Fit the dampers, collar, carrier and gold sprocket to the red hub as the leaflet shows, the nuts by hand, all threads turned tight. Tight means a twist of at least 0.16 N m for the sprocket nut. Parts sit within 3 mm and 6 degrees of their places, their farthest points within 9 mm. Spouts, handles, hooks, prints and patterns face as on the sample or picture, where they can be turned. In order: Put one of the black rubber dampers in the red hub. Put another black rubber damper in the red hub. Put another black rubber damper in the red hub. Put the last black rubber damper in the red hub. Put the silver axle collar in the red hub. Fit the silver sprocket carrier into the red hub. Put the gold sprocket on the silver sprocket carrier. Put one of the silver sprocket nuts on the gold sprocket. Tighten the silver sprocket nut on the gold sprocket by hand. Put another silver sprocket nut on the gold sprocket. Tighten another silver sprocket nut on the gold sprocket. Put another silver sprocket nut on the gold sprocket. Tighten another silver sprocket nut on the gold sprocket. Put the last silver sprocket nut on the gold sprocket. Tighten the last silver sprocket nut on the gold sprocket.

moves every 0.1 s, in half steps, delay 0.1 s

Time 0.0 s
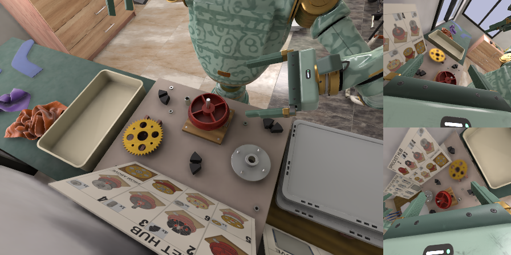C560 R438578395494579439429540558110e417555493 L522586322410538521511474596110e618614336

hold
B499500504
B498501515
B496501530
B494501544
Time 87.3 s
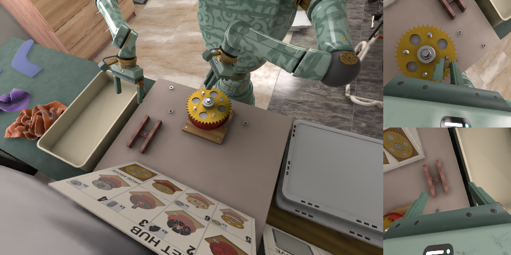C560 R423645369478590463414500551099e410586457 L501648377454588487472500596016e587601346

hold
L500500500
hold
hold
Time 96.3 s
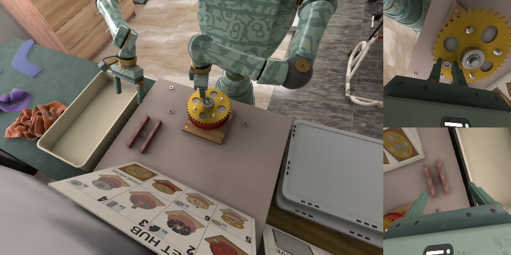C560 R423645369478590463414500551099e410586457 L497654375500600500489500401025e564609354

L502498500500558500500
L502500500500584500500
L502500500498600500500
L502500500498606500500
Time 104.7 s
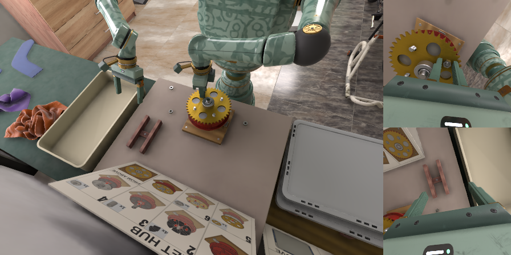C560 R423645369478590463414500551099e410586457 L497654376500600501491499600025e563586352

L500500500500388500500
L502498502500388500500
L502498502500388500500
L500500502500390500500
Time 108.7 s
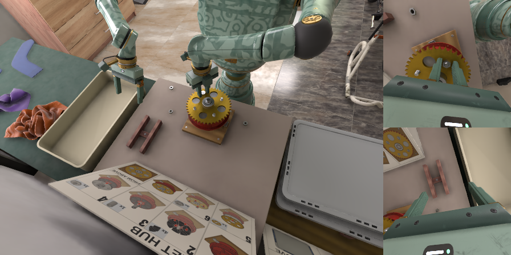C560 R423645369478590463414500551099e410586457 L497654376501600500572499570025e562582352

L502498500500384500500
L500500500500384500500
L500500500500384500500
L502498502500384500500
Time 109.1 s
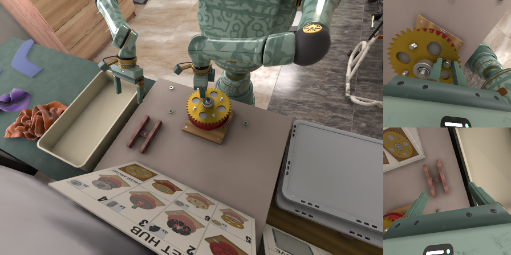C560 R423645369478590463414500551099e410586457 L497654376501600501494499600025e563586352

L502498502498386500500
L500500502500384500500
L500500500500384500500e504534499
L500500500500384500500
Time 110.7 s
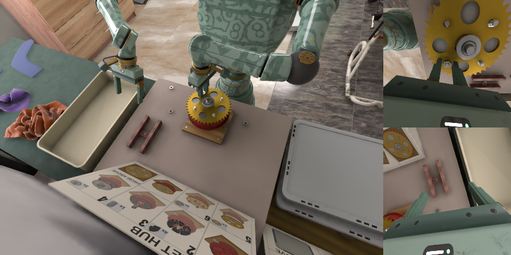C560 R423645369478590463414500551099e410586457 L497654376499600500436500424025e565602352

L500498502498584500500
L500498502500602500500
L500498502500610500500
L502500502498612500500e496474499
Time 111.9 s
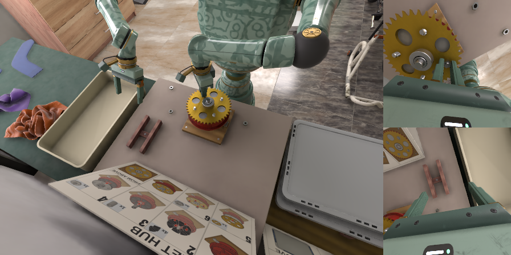C560 R423645369478590463414500551099e410586457 L497654376500600501489499599016e562584352

L502502500498612500500
L502502500500610500500
L502502500500610500500
L502502500500610500500
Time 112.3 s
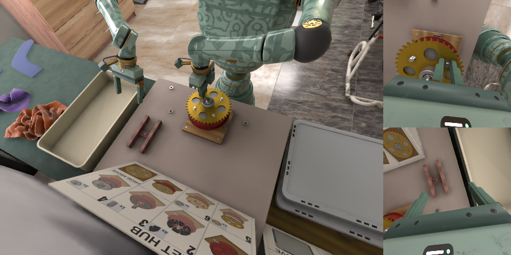C560 R423645369478590463414500551099e410586457 L497654376500600500566500575016e562580353

L502502500498610500500
L502502500498610500500
L502502500500598498500
L502502500500584498500
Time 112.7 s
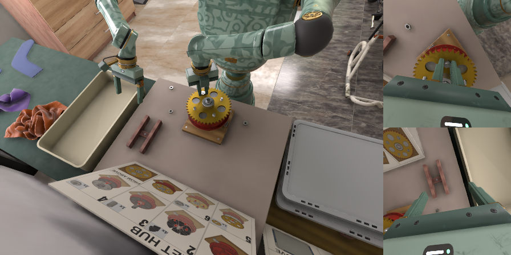C560 R423645369478590463414500551099e410586457 L497654376500600500600500504016e561577354

L502502500498568500500
L502502500498556500500
L500502500500552500500e500500500
L500502500500550498500
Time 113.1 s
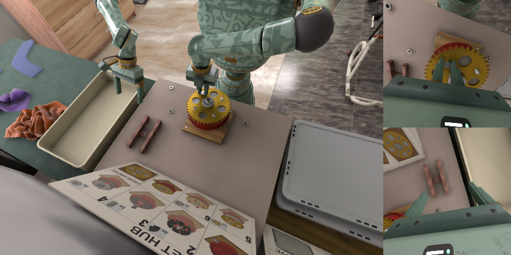C560 R423645369478590463414500551099e410586457 L497654376500600500590500456016e561575354

L500502500500548500500
L500502500500550500500
L500502500500552500500
L500502500500546500500
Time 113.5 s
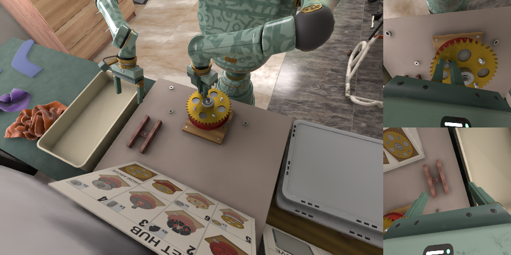C560 R423645369478590463414500551099e410586457 L497654376500600500563500423016e560574355

L500502500500528500500
hold
hold
L500500500500500500500
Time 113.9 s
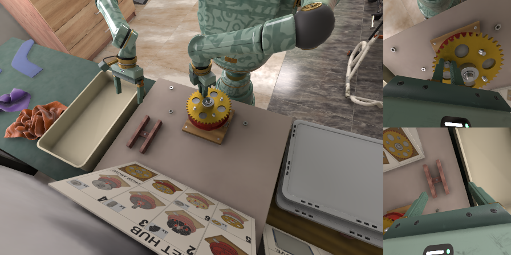C560 R423645369478590463414500551099e410586457 L497654376500600500553500415016e560574355

hold
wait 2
L500500500500472500510
L500502500500440500509
L500500500500414500500
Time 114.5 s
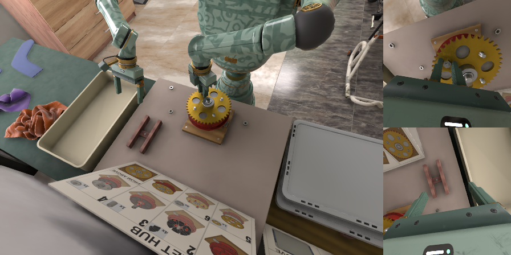C560 R423645369478590463414500551099e410586457 L496655376500600500576500434025e560574355

L502496500500398500500
L502496502500392500500
L502498502500390500500
L500500500500390500500
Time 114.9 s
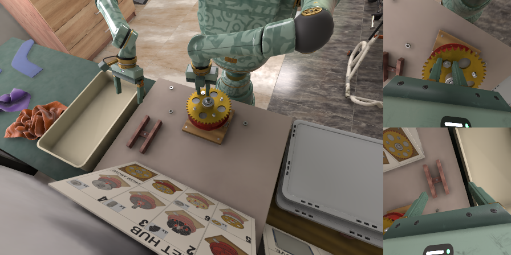C560 R423645369478590463414500551099e410586457 L497654376500600500600500499025e561576354

L500500500500390500500
L500498500500388500500
L502498500498392500500
L502500502498408500500
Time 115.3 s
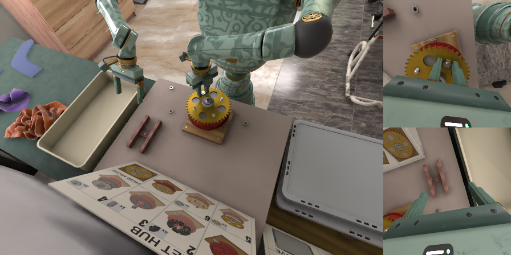C560 R423645369478590463414500551099e410586457 L497654375501600500569499573025e561579353

L500500502500430502475
L500500502500476502500
L502500500500518500500
L502500500500544500500
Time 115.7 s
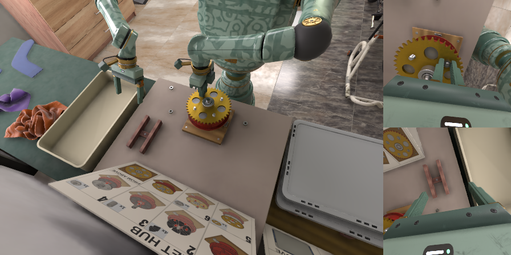C560 R423645369478590463414500551099e410586457 L497654376500600500551500586016e561580353

L502500500500554500500
L500500500500556500500
L500500500500556500500
L500500500500556500500
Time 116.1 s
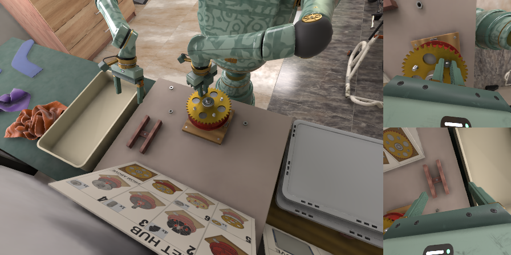C560 R423645369478590463414500551099e410586457 L497654376500600500581500558016e561578353

L500500500500554500500
L500500500500554500500
L500500500500554500500
L500500500500554500500
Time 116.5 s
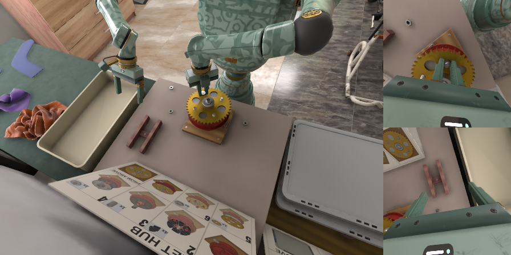C560 R423645369478590463414500551099e410586457 L497654376501600500599499517016e561577354

L500500500500556500500
L500500500500556500500
L500500500500554500500
L500500500500554502500
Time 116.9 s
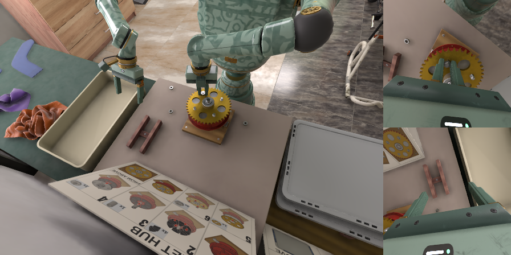C560 R423645369478590463414500551099e410586457 L497654376501600500598499480016e560575354

L500500500500556502500e502502498
L500500500500556500500
L500500502500556500500
L500500502500554500500
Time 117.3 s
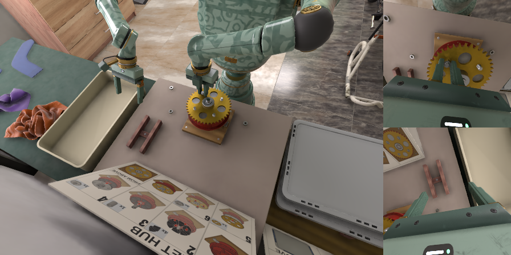C560 R423645369478590463414500551099e410586457 L497654376500600500581500442016e560575355

L500500502500554500500
L500500500500548500500
L500500500500540500500
L500500500500522500500
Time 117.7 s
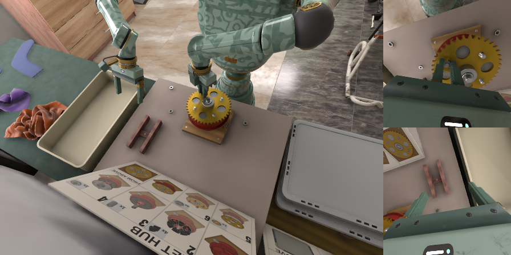C560 R423645369478590463414500551099e410586457 L496654376500600500554500416016e560573355

hold
hold
L500500502500472500510
L500500500500442500509
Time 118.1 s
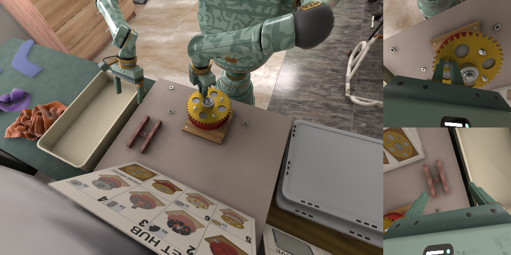C560 R423645369478590463414500551099e410586457 L496654376500600500560500420018e560573355

L500500500500416502500
L502498502500398502500
L502498502500390500500
L500498500500388500500
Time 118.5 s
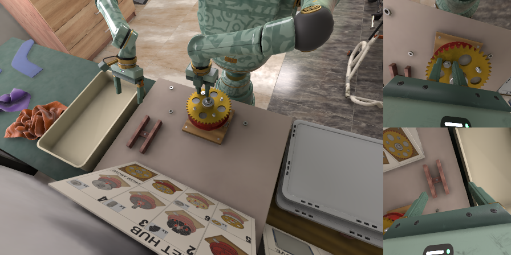C560 R423645369478590463414500551099e410586457 L496654376500600500598500479025e560575354

L502498500500388500500
L502498500500390500500
L502498500500388500500
L500500500500390502500
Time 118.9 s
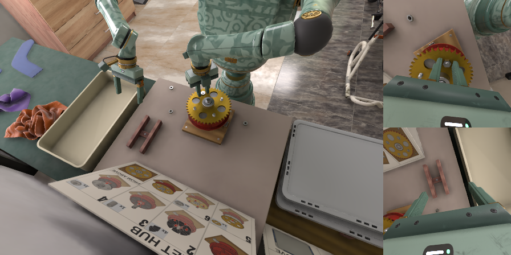C560 R423645369478590463414500551099e410586457 L497654375501600500575499566025e561578353

L500500502500388502500e507522493
L500498502500388500500
L502500500500388500500
L500500500500388500500
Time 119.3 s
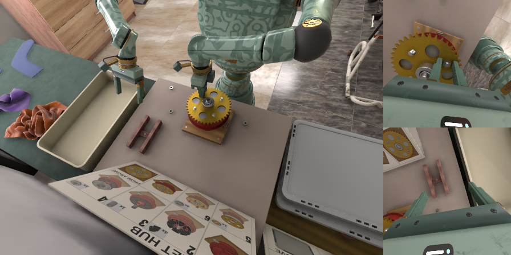C560 R423645369478590463414500551099e410586457 L497654376500600500501500600025e562582352

L502500502500388500500
L502498500500388500500
L500498500500388500500e505528497
L500500502500388500500
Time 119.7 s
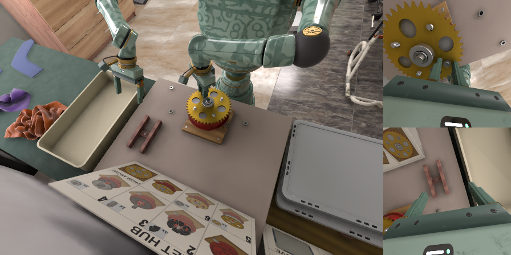C560 R423645369478590463414500551099e410586457 L497654375500600501434499575025e563587352

L500500502500390500500
L500498500500392500500
L500498500500406500500
L502500500500434500475
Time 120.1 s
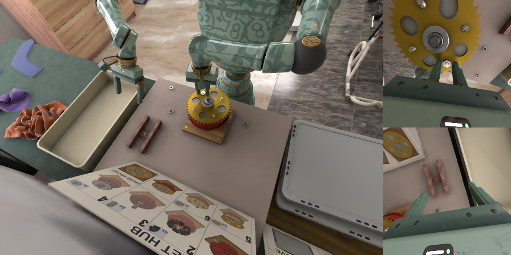C560 R423645369478590463414500551099e410586457 L497654376500600501400500507025e564593351

L502500500498482500500
L500500502498530500500
L500500502500562500500
L500500502500576500500
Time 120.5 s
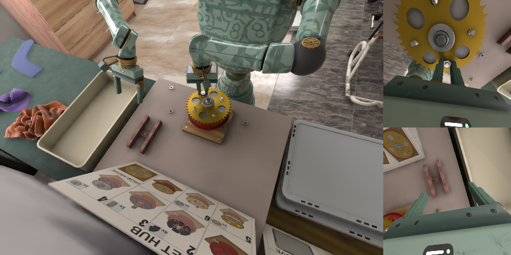C560 R423645369478590463414500551099e410586457 L497654376500600500402500519016e564592351

L500500502500580500500
L500500502500580500500
L500500502500578500500
L500500502500578500500
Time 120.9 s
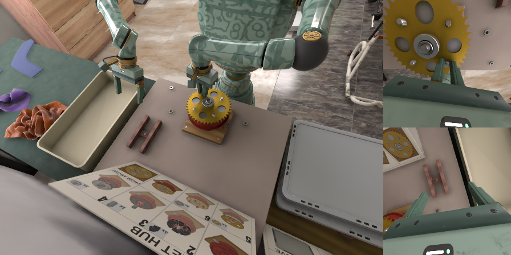C560 R423645369478590463414500551099e410586457 L497654376500600501429499570016e563587352

L500502502500578500500
L500502502500578500500
L500502502500580500500
L500502502500578500500
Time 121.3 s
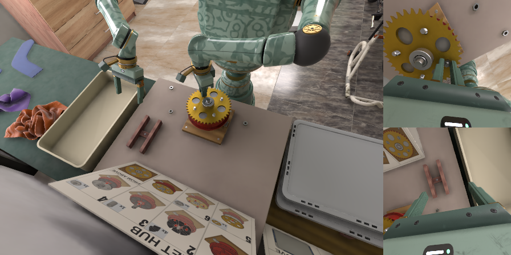C560 R423645369478590463414500551099e410586457 L497654376500600501480499598016e562584352

L500502502500580500500
L500502502500578500500
L500502502500578500500e498494502
L500502502498578500500
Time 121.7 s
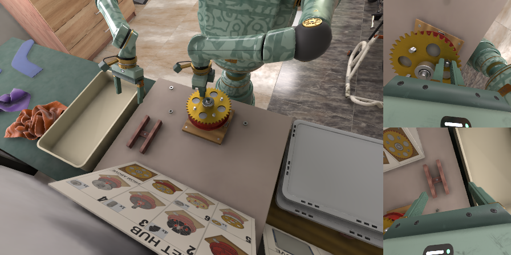C560 R423645369478590463414500551099e410586457 L497654376500600500545500589016e562581353

L500502502500578500500
L500502502500578500500
L500502502500580500500
L500502502500580500500
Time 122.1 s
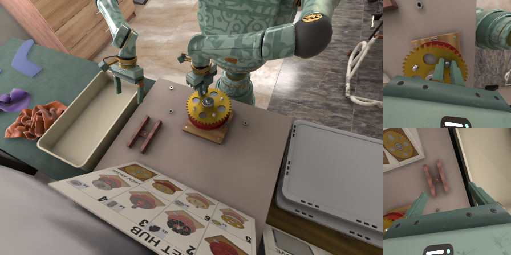C560 R423645369478590463414500551099e410586457 L497654376500600500587500549016e561578353

L500502502500578500500
L500502502500578500500
L500502502500580500500
L500502502500578500500
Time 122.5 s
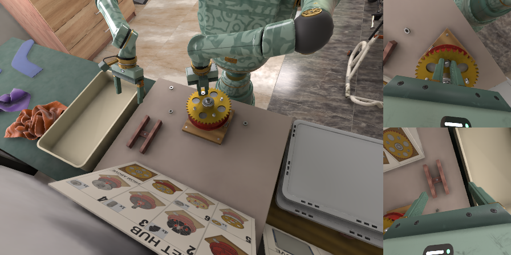C560 R423645369478590463414500551099e410586457 L496654376500600500600500492016e560576354

L500502502500578500500
L500502502500578500500
L500502502500580500500
L500502502500578500500
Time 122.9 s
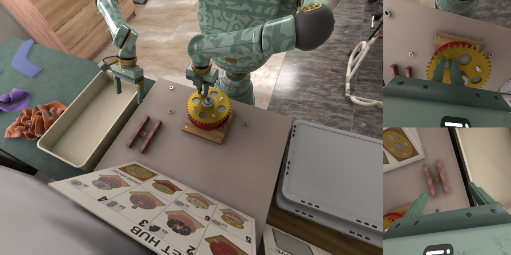C560 R423645369478590463414500551099e410586457 L496654376500600500582500443016e560574355

L500502502500568500500
L500502502500556500500
L500502502500532500500
hold
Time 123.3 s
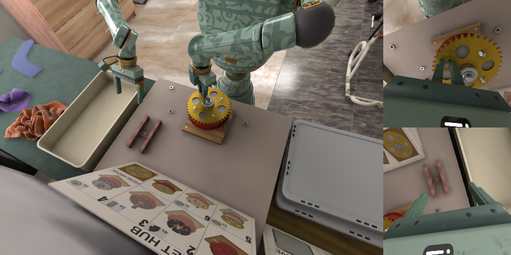C560 R423645369478590463414500551099e410586457 L496654376500600500553500415016e560573355

L500502502500502500500
hold
hold
L500500500500500500500
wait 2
